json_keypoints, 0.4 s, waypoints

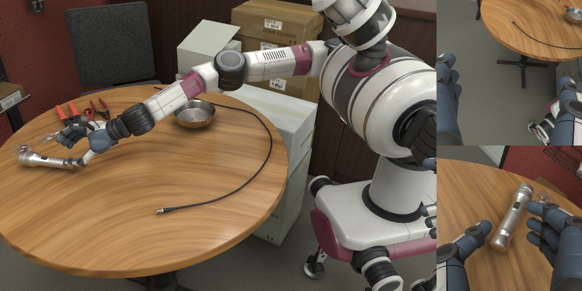R 1041 -170 816, 90 -14 -42, 5 -91 42, 45, tips 0 -32 145, 23 31 146, 0 30 146, -23 31 146. L 370 406 1040, 69 -50 -52, -58 -81 2, 126, tips 0 76 145, 23 -74 147, 0 -74 147, -23 -74 147. Camera 829 780 1464, -19 -79 -58, -97 23 1
{"right": {"points": [933.3, -152.9, 866.0, 1039.2, -140.4, 802.1, 1042.7, -199.5, 829.4], "thumb": [0.0, -32.4, 144.8], "index": [23.0, 30.5, 146.5], "middle": [0.0, 30.4, 146.5], "ring": [-23.0, 30.7, 146.5]}, "left": {"points": [287.1, 466.9, 1102.7, 327.2, 346.9, 1041.7, 412.1, 465.8, 1038.7], "thumb": [0.0, 75.7, 144.9], "index": [23.0, -74.1, 146.5], "middle": [0.0, -74.1, 146.5], "ring": [-23.0, -74.1, 146.5]}}

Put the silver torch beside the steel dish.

{"right": {"points": [938.3, -153.4, 830.5, 1044.3, -140.8, 766.6, 1047.7, -200.2, 794.1], "thumb": [0.0, -32.8, 144.7], "index": [23.0, 30.9, 146.5], "middle": [0.0, 30.8, 146.5], "ring": [-23.0, 31.1, 146.5]}, "left": {"points": [287.5, 466.9, 1102.5, 327.6, 346.9, 1041.5, 412.6, 465.7, 1038.4]}}
